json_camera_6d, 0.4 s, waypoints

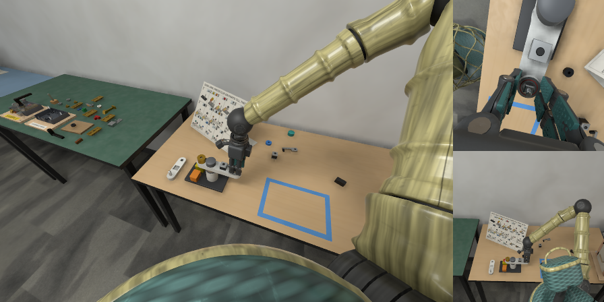R 44 66 712, 0 70 72, 37 -67 65, 34. Base. Head -16 45. Camera 697, 0 -71 -71
{"arm": {"position": [0.044, 0.066, 0.712], "rotation": [-0.931, -0.264, 0.252, 0.365, -0.666, 0.651], "gripper": 0.034}, "base": [0.000, 0.000, 0.000], "head": [-0.278, 0.786]}

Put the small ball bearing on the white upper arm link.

{"arm": {"position": [0.043, 0.073, 0.719], "rotation": [-0.931, -0.265, 0.252, 0.366, -0.666, 0.650], "gripper": 0.027}, "base": [0.000, 0.000, 0.000], "head": [-0.276, 0.786]}
